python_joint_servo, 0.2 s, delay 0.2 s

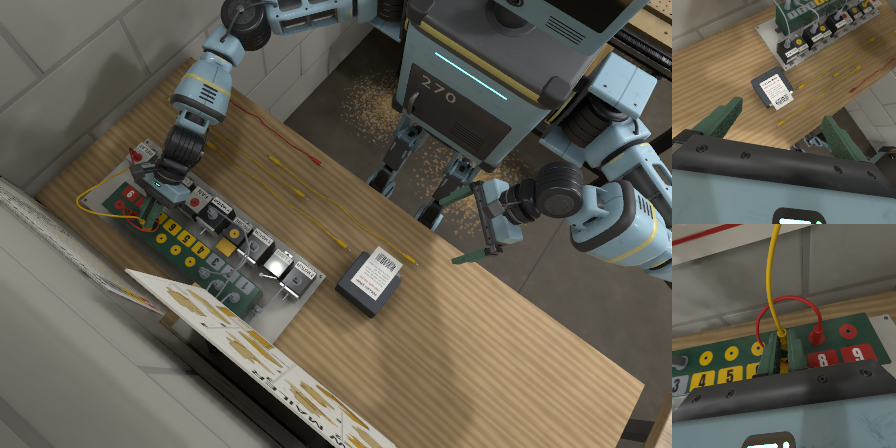R joints 90 47 -95 63 -124 26 40, 719 -419 118, 80 0 -60, 0 -100 1, 11. L joints 111 60 -75 135 -90 72 -147, 384 154 331, 42 -42 -81, -72 -70 -1, 110. Torso joints 500. Base. Camera 775 92 1140, -30 -14 -94, -60 79 7
right.servo_j([1.566, 0.821, -1.655, 1.107, -2.164, 0.455, 0.695])
right.gripper.move(0.011)
left.servo_j([1.940, 1.044, -1.307, 2.354, -1.563, 1.261, -2.566])
left.gripper.move(0.110)
torso.move(0.500)
base.move(0.000, 0.000, 0.000)

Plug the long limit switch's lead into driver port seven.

right.servo_j([1.555, 0.816, -1.651, 1.104, -2.185, 0.449, 0.711])
right.gripper.move(0.000)
left.servo_j([1.940, 1.045, -1.306, 2.354, -1.563, 1.261, -2.567])
base.move(0.000, 0.000, 0.001)
